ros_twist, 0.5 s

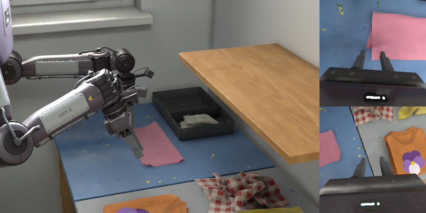R 453 -117 130, 43 -18 -88, -11 -98 15, 36. L 467 246 51, 8 0 -100, 18 -98 1, 39. Base. Camera 299 -1371 845, 15 90 -42, 99 -16 1

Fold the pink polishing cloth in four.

right_twist: {linear: {x: 0.001, y: 0.000, z: 0.000}, angular: {x: 0.00, y: 0.00, z: 0.00}}
right_gripper: {position: 0.036}
left_twist: {linear: {x: -0.052, y: -0.018, z: -0.079}, angular: {x: -0.02, y: -0.02, z: 0.09}}
left_gripper: {position: 0.026}
cmd_vel: {linear: {x: 0.000, y: 0.000}, angular: {z: 0.000}}
